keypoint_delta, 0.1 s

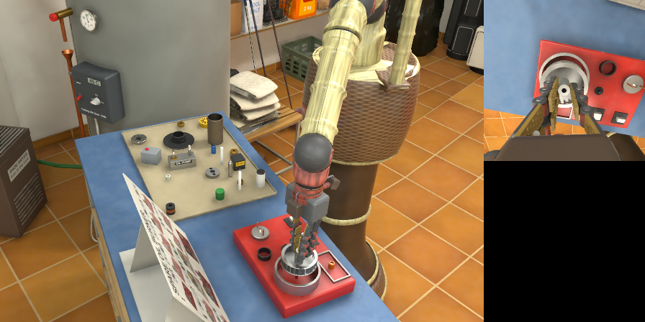R 160 847 854, -1 100 0, -63 0 77, 19. Base. Camera 997, 1 57 82, 100 -2 0

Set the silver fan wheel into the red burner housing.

R500507501495499506506500492 B500500500
